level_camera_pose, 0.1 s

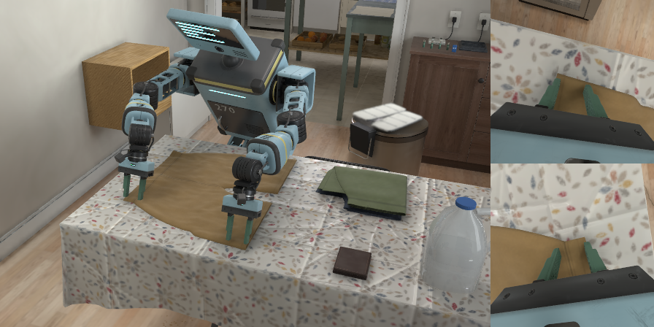R -362 924 1560, -12 94 -31, -94 -1 34, 45. L -4 921 1313, -12 92 -36, -94 0 33, 45. Base. Camera 1690, 1 45 89, 100 -2 0
R410731640488594469406499534045 L499730578488592464406500533045 B500500500

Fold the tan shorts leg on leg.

R409732640489595469406500534042 L499731578
